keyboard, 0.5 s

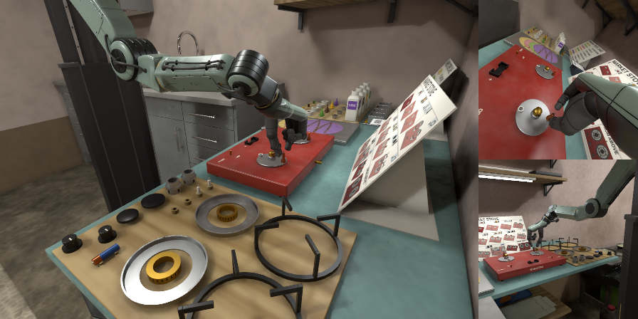R 113 271 637, 7 99 9, 77 -11 63, 8, tips 20 37 149, 21 76 150, 8 52 89, -14 49 80. Base. Camera 373, -2 43 90, 100 4 0

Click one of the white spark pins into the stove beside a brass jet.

> a67 r12 s15 k2 e2 j1
